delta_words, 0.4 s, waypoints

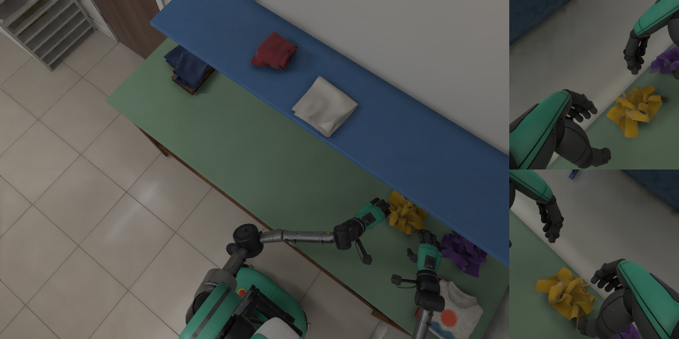R 570 1092 36, 14 88 44, 28 -47 84, 61, tips 15 9 124, 21 85 125, 4 84 125, -13 85 122, -27 87 109. L 442 1090 131, 40 88 25, -75 47 -47, 60, tips 15 -9 125, 21 -85 126, 4 -84 126, -13 -85 122, -28 -87 109. Base. Camera 1219, 0 96 27, 100 0 0

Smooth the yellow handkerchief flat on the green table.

R right 57 down 49 away 22 tipnear 6 cw 1 tipleft 2 open 1t500500500i500500500m500500500r500500500l500500500 L right 67 down 49 away 15 tipnear 3 tipleft 5 close 1t500499500i500500500m500500500r500500500l500500500 B500500500
